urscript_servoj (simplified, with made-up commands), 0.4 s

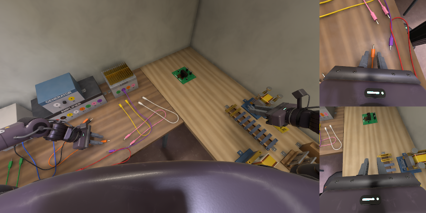R joints 39 120 -82 119 -2 18 76, 384 -455 988, 65 30 -70, 42 -91 0, 24. L joints 29 83 -69 105 -41 13 22, 337 304 815, 6 -51 -86, -99 -11 0, 24. Torso joints 780. Base. Camera 122 -4 1476, 53 -3 -85, -6 -100 0
right: servoj([0.6833, 2.0920, -1.4346, 2.0800, -0.0275, 0.3174, 1.3256])
right: rq_move(199)
left: servoj([0.5113, 1.4531, -1.2035, 1.8405, -0.7196, 0.2306, 0.3811])
left: rq_move(199)
set_torso([0.780])
set_base([0.000, 0.000, 0.0000])

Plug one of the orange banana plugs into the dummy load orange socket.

left: servoj([0.4916, 1.4093, -1.2170, 1.7935, -0.6965, 0.2174, 0.3567])
set_base([0.000, 0.000, -0.0001])
